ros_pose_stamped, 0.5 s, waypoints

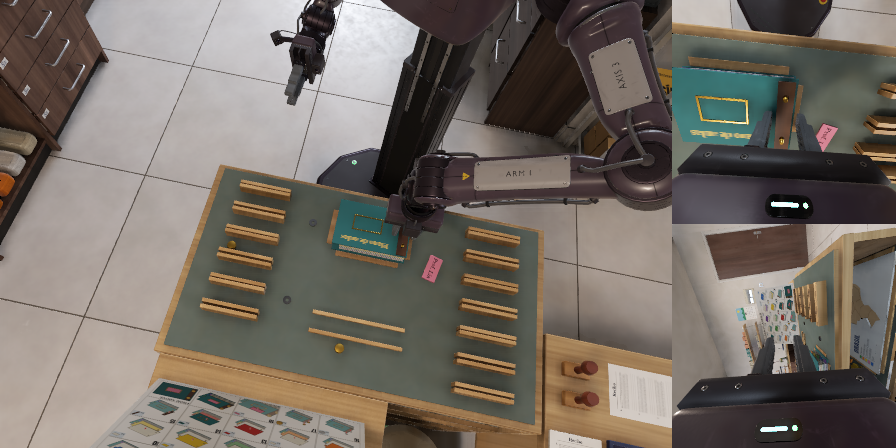R 289 -161 158, 90 41 -14, -15 0 -99, 26. L 336 223 62, 0 0 -100, -49 87 0, 33. Base. Camera 770 323 988, -34 -22 -91, -65 76 6
right_pose: {position: {x: 0.2886, y: -0.1611, z: 0.1583}, orientation: {x: -0.621, y: 0.428, z: -0.340, w: 0.561}}
right_gripper: {position: 0.0257}
left_pose: {position: {x: 0.3361, y: 0.2235, z: 0.0623}, orientation: {x: 0.256, y: -0.967, z: 0.001, w: 0.002}}
left_gripper: {position: 0.0328}
base: {forward: 0.0000, left: 0.0000, turn_left: 0.000}

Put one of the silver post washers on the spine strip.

right_pose: {position: {x: 0.2891, y: -0.1620, z: 0.1589}, orientation: {x: -0.621, y: 0.428, z: -0.340, w: 0.561}}
left_pose: {position: {x: 0.3470, y: 0.2047, z: 0.0937}, orientation: {x: 0.255, y: -0.967, z: 0.001, w: 0.000}}
base: {forward: 0.0000, left: -0.0001, turn_left: 0.000}
